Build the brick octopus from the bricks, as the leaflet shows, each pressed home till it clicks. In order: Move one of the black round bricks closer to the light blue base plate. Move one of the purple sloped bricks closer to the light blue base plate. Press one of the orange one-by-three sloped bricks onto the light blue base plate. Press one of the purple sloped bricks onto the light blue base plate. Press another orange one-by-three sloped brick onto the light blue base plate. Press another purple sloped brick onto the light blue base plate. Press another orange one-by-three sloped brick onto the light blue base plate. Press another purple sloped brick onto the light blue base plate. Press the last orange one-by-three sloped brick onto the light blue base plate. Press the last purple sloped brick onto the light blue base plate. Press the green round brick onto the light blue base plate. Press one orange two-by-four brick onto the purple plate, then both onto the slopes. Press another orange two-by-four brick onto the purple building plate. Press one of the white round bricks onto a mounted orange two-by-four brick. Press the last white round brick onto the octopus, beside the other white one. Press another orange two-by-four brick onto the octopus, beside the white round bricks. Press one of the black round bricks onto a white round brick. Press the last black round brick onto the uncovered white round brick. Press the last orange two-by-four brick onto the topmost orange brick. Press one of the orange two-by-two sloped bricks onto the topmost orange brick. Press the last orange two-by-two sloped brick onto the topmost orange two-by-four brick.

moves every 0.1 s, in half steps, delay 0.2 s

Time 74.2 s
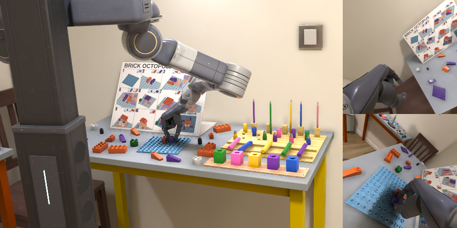C515 R492638679500600500406500533003t516534624i516560625m506545563r490542556l478542551e543571603 L372567703500600500458500409015t515474624i515432626m506456574r490460566l479461560e304542632

R496502495
R495500498500502500500
R496500500501504502500
R498502501
R502502499502498499500
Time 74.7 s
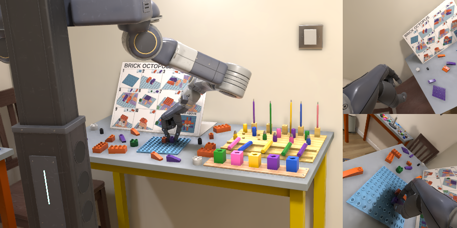C515 R492638679500600500405500532003t516534624i516560625m506545563r490542556l478542551e543571603 L372567703500600500458500409015t515474624i515432626m506456574r490460566l479461560e304542632

hold
hold
Rt502516495i501486495l500500501
R502504499t504527489i504475489m500500501r499500501
R502508499t505537481i507465481
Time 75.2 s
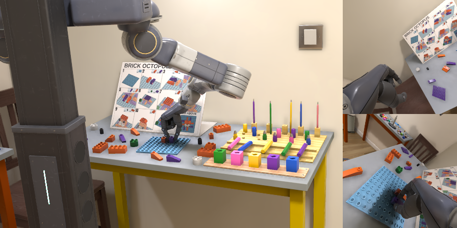C515 R492638679500600500405500532003t516534624i516560625m506545563r490542556l478542551e543572602 L372567703500600500458500409015t515474624i515432626m506456574r490460566l479461560e304542632

R502514499r500501500
R502518499
R502520499i507465480m500500499l501500499
R501524497
R501528497
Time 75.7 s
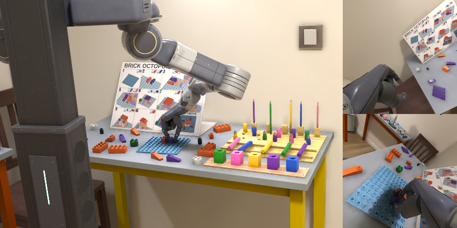C515 R492639679500600501405499532001t516536624i516559625m506545564r490543557l478542552e543572602 L372567703500600500458500409015t515474624i515432626m506456574r490460566l479461560e304542632

hold
hold
R501516497
R501508497t502528488i505472487
R501506497t501510497i502490497
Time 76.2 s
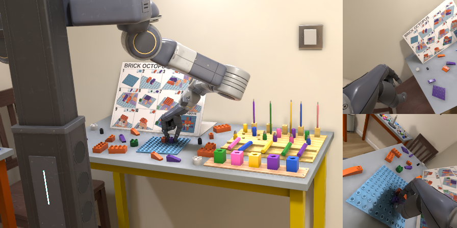C515 R492639679500600501405499533001t516536624i516559625m506545563r490543556l478542551e542573603 L372567703500600500458500409015t515474624i515432626m506456574r490460566l479461560e304542633

R501506497t500499500i500501500
Rt500498500i499502500
R501506497t500497500i499503500
hold
Ri500503500
